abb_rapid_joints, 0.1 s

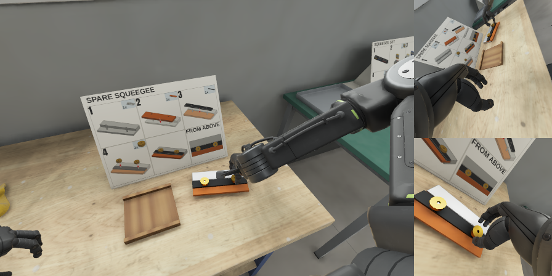R joints 118 52 -146 135 38 -65 115, 429 -235 931, -2 0 -100, 96 -28 -2, 32, tips 13 17 104, 20 61 105, 5 62 105, -8 34 49, -18 34 45. L joints 120 101 -122 138 96 -57 -19, 342 270 1011, 0 0 -100, -57 82 0, 34, tips 12 -16 104, 20 -62 105, 5 -62 105, -8 -34 56, -18 -33 50. Torso joints 748. Base. Head -20 43. Camera 130 -28 1424, 69 -25 -68, -34 -94 0
T_ROB_R: MoveAbsJ [118.5,52.4,-146.5,135.3,37.7,-64.9,115.5], vmax, fine, tool0;
T_ROB_R: g_MoveTo 31.7;
T_ROB_R: Set_thumb [12.5,16.9,104.2];
T_ROB_R: Set_index [20.1,60.8,105.1];
T_ROB_R: Set_middle [4.5,61.7,105.4];
T_ROB_R: Set_ring [-8.2,34.2,49.0];
T_ROB_R: Set_little [-18.4,33.7,44.7];
T_ROB_L: MoveAbsJ [119.8,100.6,-121.8,138.1,96.2,-56.8,-19.5], vmax, fine, tool0;
T_ROB_L: g_MoveTo 33.6;
T_ROB_L: Set_thumb [12.4,-16.2,104.3];
T_ROB_L: Set_index [20.0,-62.4,105.4];
T_ROB_L: Set_middle [5.4,-62.3,105.1];
T_ROB_L: Set_ring [-8.2,-34.0,55.5];
T_ROB_L: Set_little [-17.7,-33.2,49.9];
Set_torso [748.2];
Set_base [0.0,0.0,0.0];
Set_head [-20.2,43.0];

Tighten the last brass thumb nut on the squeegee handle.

T_ROB_R: MoveAbsJ [120.0,63.7,-147.0,134.2,35.9,-49.2,85.8], vmax, fine, tool0;
T_ROB_R: g_MoveTo 34.0;
T_ROB_R: Set_thumb [12.1,15.3,103.9];
T_ROB_R: Set_index [20.1,62.8,105.1];
T_ROB_R: Set_middle [5.5,62.8,105.4];
T_ROB_R: Set_ring [-8.3,33.9,52.0];
T_ROB_R: Set_little [-18.4,33.7,46.7];
T_ROB_L: MoveAbsJ [119.8,100.5,-121.7,138.0,96.3,-56.8,-19.5], vmax, fine, tool0;
T_ROB_L: Set_thumb [12.5,-16.2,104.4];
T_ROB_L: Set_index [20.0,-61.7,105.4];
T_ROB_L: Set_middle [5.5,-62.4,105.2];
T_ROB_L: Set_ring [-8.2,-33.6,55.2];
T_ROB_L: Set_little [-18.3,-33.3,49.1];
Set_base [-0.1,0.0,0.0];
